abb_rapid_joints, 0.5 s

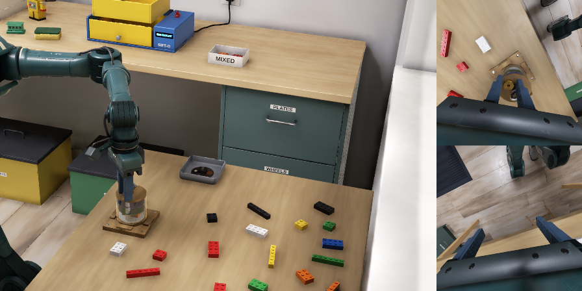R joints 97 65 -83 129 -79 98 -115, 341 -239 165, 0 0 -100, 0 100 0, 110. L joints 92 28 -92 81 -88 89 -76, 533 132 104, 1 0 -100, -79 62 0, 29. Torso joints 281. Base. Camera 1274 -1007 946, -36 81 -46, 90 43 5
T_ROB_R: MoveAbsJ [96.8,64.5,-83.1,129.0,-79.4,98.2,-114.6], vmax, fine, tool0;
T_ROB_R: g_MoveTo 110.0;
T_ROB_L: MoveAbsJ [92.2,28.0,-92.4,80.5,-88.3,89.0,-75.7], vmax, fine, tool0;
T_ROB_L: g_MoveTo 28.7;
Set_torso [281.1];
Set_base [0.0,0.0,0.0];

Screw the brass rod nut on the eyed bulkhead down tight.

T_ROB_R: MoveAbsJ [96.7,64.6,-83.2,129.0,-79.6,98.1,-114.6], vmax, fine, tool0;
T_ROB_L: MoveAbsJ [92.9,27.1,-93.7,78.6,-87.2,88.4,-10.9], vmax, fine, tool0;
T_ROB_L: g_MoveTo 24.8;
Set_torso [282.3];
Set_base [-0.1,0.1,0.0];
